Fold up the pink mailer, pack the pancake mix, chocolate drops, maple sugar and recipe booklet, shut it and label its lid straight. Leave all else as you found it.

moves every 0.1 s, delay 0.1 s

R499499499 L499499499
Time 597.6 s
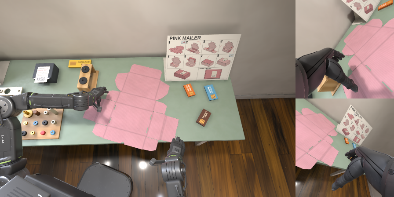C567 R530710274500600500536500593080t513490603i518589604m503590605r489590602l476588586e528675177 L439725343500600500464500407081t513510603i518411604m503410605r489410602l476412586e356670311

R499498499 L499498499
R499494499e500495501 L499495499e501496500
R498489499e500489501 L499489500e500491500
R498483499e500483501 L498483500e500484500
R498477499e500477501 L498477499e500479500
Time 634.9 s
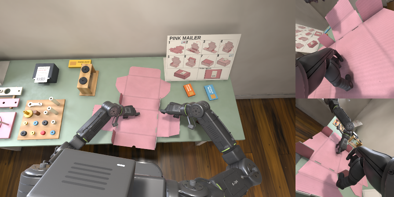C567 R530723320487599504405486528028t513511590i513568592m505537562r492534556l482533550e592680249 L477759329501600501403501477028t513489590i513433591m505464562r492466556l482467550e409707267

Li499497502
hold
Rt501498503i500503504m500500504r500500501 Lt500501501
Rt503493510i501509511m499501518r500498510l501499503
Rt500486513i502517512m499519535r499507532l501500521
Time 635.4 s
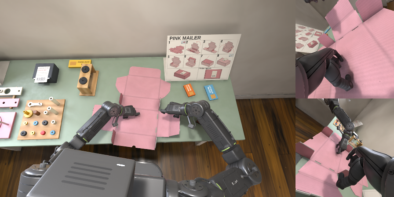C567 R530722320487599504405486527029t513511591i513568593m505537563r492534556l482533550e592680249 L477759329501600501403501477028t513489590i513433591m505464562r492466556l482467550e409707267

Rt498482509i504517507m499546537r496533545l498520539
Rt499486503i504510502m499545524r498555535l493549534 Li499497502
Rt499492500i502503500m499532508r499543516l493550516
Ri501501500m500517500r501524501l496535497 Lt499502500
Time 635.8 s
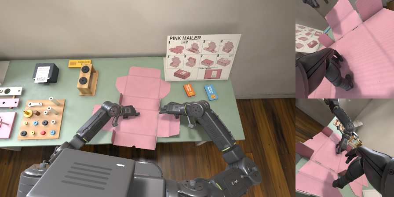C567 R530722320487599504405486527079t513492603i517589604m504578605r489572604l478564593e592680249 L477759329500600501403500477028t513489591i513433591m505464562r492466556l482467550e409707267

Ri501501500r500511498l500514494
Rl500508496
Rm500501500r500505499 Li499496502
Rt500509501i500490501m500494500r500496499l500493503 L497502499
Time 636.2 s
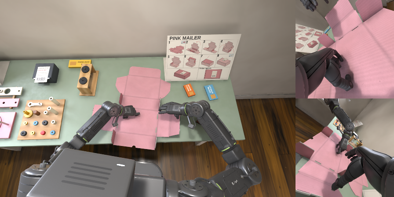C567 R530722320487599504405486527080t513490603i518590604m504590605r489588603l477585587e592680249 L477759329500600501403501477028t513489590i513433591m505464562r492466556l482467550e409707267

Rt500514501i500485501m500488500r500489500 L496487499
R493501501500503500500t500515501i500486501m500488500r500489500 L487471499500504499500
R479500502499511499500t500511500i500495500m500488500r500488500l500493502 L470458500501509496500t501500500
R462501502498519497500t500505500i500495500m500495500r500496500l500494502 L451455499501513494500t501499500i501502499
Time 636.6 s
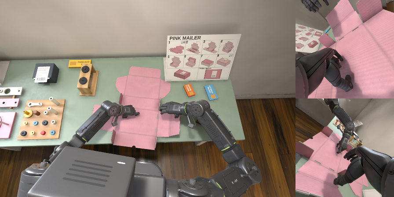C567 R530723321487599504405486528063t513502605i518576605m504579605r489580602l477579590e592680249 L476757329500600500403500478031t512490591i512429593m505464562r492466556l482467550e408706267

R446500503497527496500t500503500m500495500r500495500 L437462500501515493500i501503498
R436500506497532495500t500504500i500498500m500499500r500497500 L428473502500514494500e446472502
R431500508497535496500t500513499i500495500m500497500 L423485504500511496500e450471500
R432501509497536496500t500501500i500499500m500499500 L420494506499509498500e452468501
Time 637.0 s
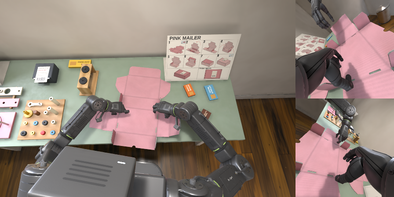C567 R517723321492600503414492550051t513508605i518571605m504573605r489573602l477573592e586685252 L460745329507600501401507492029t513489591i513432591m505464562r492466556l482467550e393701267

R434504508498535496500t500497500m500498500r500499500 L419499506499507499500e457468500
R441512506498532496500t500493500 L423505506500506499500e466473500
R451525505499527496500 L431514506500504500500e475477503
R464541503499520497500 L446524504500503500500e488486505
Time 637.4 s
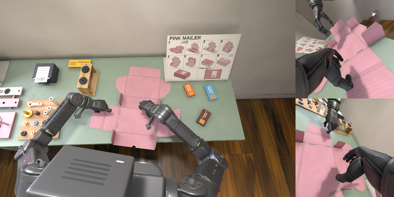C567 R496725324497600501437498578048t513510605i518570605m504571605r489571602l477573592e568698259 L435744331509600500400509500029t513489591i513432591m505464562r492466556l482467550e379691267

R478559501 L465532503
R490567500500506499500 L481531501
R497563498 L493521500
R500552497
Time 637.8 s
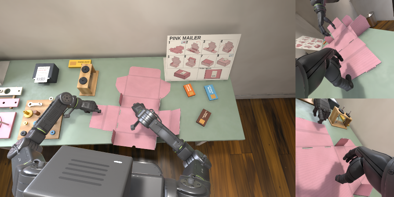C567 R487740326500600500452500588050t513508604i518570605m504571605r489571602l477573592e556704257 L421752332510600499401510503029t513489591i513432591m505464562r492466556l482467550e377688268

R501540497
R501531498
R501525499
R501519499
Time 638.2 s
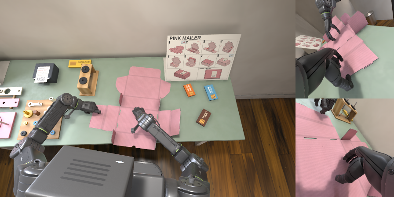C567 R487754326500600500453500588050t513508604i518570605m504571605r489571602l477573592e553706254 L420755332509600500400509503029t513489591i513432591m505464562r492466556l482467550e378689269

L501500499
hold
R502512498m500501501
Ri500502501m500502501
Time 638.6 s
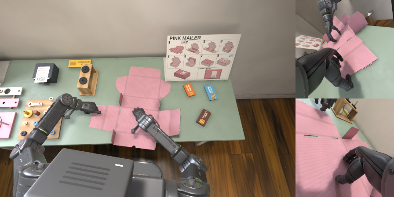C567 R486756326500600501453499588050t512507604i517570605m504570605r489571602l477573592e552706254 L421755332509600500400509503029t513489591i513432591m505464562r492466556l482467550e378689269

Rt500502501
hold
Rt501502501i501503500
Rt501502501i501503500
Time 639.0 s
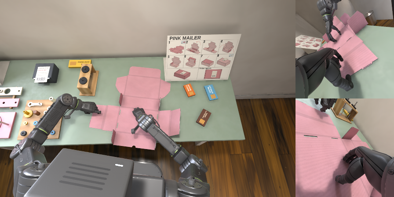C567 R486756326499600501453499588049t512507604i517569606m503570605r489571602l477573592e552706254 L421755332509600500400509503029t513489591i513432591m505464562r492466556l482467550e378689269

Rm500503501 L500500502
Ri501503500
Ri501504500
hold
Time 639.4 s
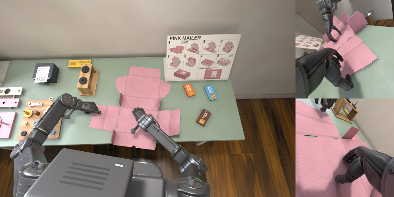C567 R486756326500600500453500588049t512508605i517570605m504570605r489571602l477573592e552706254 L420755332509600500400509503029t513489591i513432591m505464562r492466556l482467550e378689269

R502513498m499503501 L501500501
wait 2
Rm500504501 L501508501
Rt502502500 L501514501
Ri500502500 L501517501
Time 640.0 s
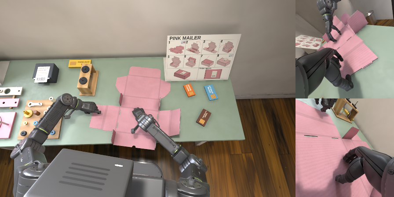C567 R486756326500600500453500588050t512508605i518571605m503570605r489571602l477573592e552706254 L420756332509600500400509503029t513489591i513432591m505464562r492466556l482467550e378689269

L502515501
L504510500
L506505500
L508503499
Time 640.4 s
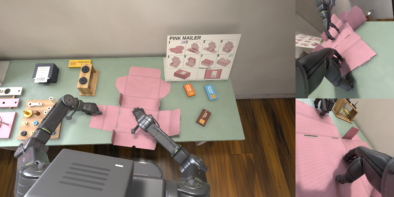C567 R486756326500600500452500588050t512508604i518572605m503570605r489571602l477573592e552706254 L421760333509600500400509503029t513489591i513432591m505464562r492466556l482467550e381691270

Ri500501500 L510503500
L509503500
L507502500
Rt503502501i500500501m500504502 L505500500t500499500
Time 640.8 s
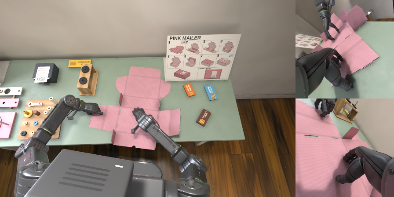C567 R486756326500600500452500588050t512508604i518572605m503570605r489571602l477573592e552706254 L423760332508600500400508503029t513490591i513432591m505464562r492466556l482467550e381691270

L504498500
Ri499500500 L504494500t500498499
L505488500
Rm500506501 L507481500
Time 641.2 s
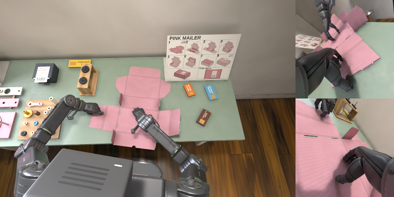C567 R486756326500600501452499588050t512507605i518571606m503570605r489571602l477573592e552706254 L423759332508600500400508503030t513491591i513432591m505464562r492466556l482467550e381691270

L510476499t501497499
L515472499
Rt504504500m501507501 L520470498t500496498
L525472497t500495498
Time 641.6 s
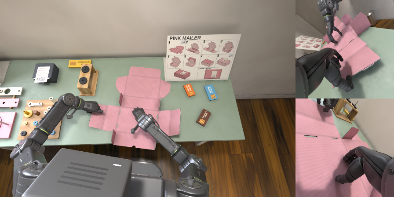C567 R486756326500600500452500588050t512507605i517571605m503569605r489571602l477573592e552706254 L425751332508600500400508503031t513492592i513432591m505464562r492466556l482467550e378689269

Ri501500500 L526475497t500494497
L518479498499500496500
L503486500499500493500t500494498
L483502502499500488500
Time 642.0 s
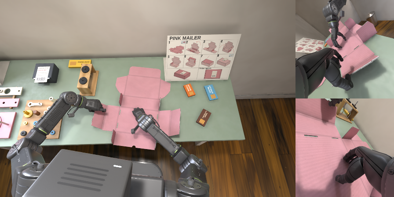C567 R486756326500600500452500588051t512508604i518572605m504571605r489571602l477573592e552706254 L431743331509600500400509503027t513487590i513432591m505464562r492466556l482467550e377688269

Rt504503501m500506502 L466518505499500484500t500501500e499501498
Ri500498500 L464536505499500482500t500504501e508505506
L471546504499500481500e516507515
Rm499506502 L489538502500500485500e517506516
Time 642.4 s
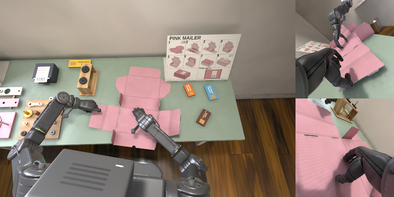C567 R487756326500600500452500588050t513508605i518571605m504571605r489571602l477573592e552707254 L423749332526597499403526503027t513487590i513432591m505464562r492466556l482467550e376688268

Ri499498501m499506502 L506522500501500489500e511503512
Ri499498500 L519496499e498497502
L527476498e487492494
L534461497
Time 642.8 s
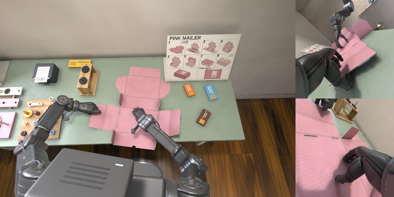C567 R486756326500600501452500588050t512508605i518570605m504570605r489571602l477573592e552706254 L424755332537593499407537503028t513489590i513432591m505464562r492466556l482467550e380689272

L541456495
Rt504504500i500501500 L548455494499499502500
L554458494499497505500
L556464495499495508500
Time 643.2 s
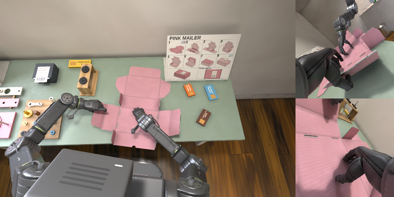C567 R486756326500600501452500588049t512508604i517569605m503570605r489571602l477573592e552707254 L438740330535594499406535502029t513489590i513432591m505464562r492466556l482467550e375685270

L557472495500492510500
Ri501502500 L555479496500491511500
L552486496500490511500
L549492497499490510500
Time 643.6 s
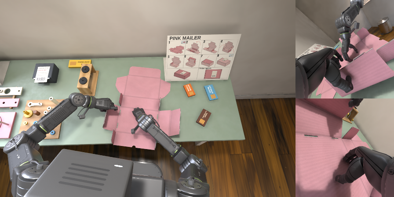C567 R486756326500600501452499588050t512508604i518570605m503570605r489571602l477573592e552707254 L452732329524597501403524496032t512493591i513432591m505464562r491465557l482467550e375684273

Rm499507501 L544496498499490509500t501496499
Ri500499500 L530497499499493506500
L514498501
Rm499507502 L490496502500500500500
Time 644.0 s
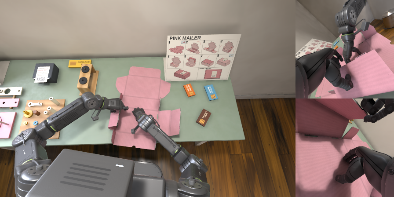C567 R486756326500600500452500588050t512508604i518571605m504571605r489571602l477573592e552707254 L465731328514599502402515486028t513488590i513432591m505463562r492466556l482467550e380685278

Ri499499500 L470493504500504499500
L455492505500507499500
Rt505503501m499506502 L450491506500508499500t500501500m499500501
Ri500499500 L454486506500507500500
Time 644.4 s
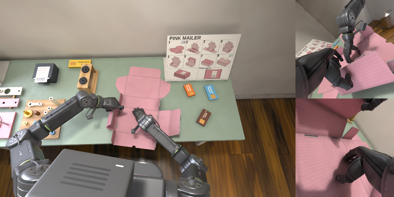C567 R486756326500600501452500588050t512508604i517571605m503571605r489571602l477573592e552707254 L456728329515599502402515490027t513488590i513432591m505464562r492466556l482467550e376683277

L462480505499505501500
L475482504t500501500
Lm501500500
hold
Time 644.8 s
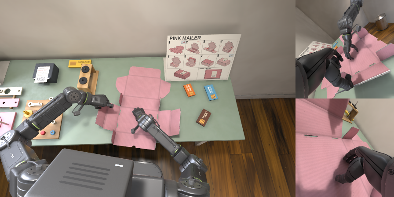C567 R486756326500600500452500588050t512508605i518571605m503571605r489571602l477573592e552707254 L445723330515599501401515495028t513489590i513432591m505464563r492466556l482467550e370677274

L499499502500500501500
hold
hold
hold
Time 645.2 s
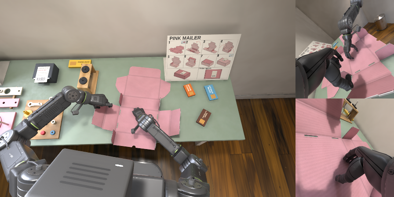C567 R486756326500600500452500588050t512508605i518571605m503571605r489571602l477573592e552707254 L444723330514599501401514495029t513489590i513432591m506464563r492466556l482467550e369676274

Lt500501503i500498504m499500503r500500501
Lt503507510i500491511m499498517r500502510l501502505
Lt500514513i502484513m498481535r499493531l501500522
Lt498518509i503485508m498454537r497463545l498480538
Lt499514504i505489502m499455525r498448536l494454534
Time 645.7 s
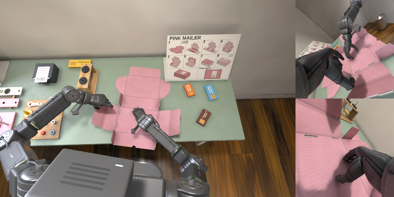C567 R486756326500600500452500588050t512508605i518571605m503571605r489571602l477573592e552707254 L444723330514599501401514495050t514499602i514418604m504456590r491466577l483470564e369676275

Lt499508500m500466508r499455515l494450515
Rm498507502 Li502498500m500484500r500474500l496463497
Lm500492499r500488498l500486495
L501500499t500497501i500503501m500502499r500500499l500508502
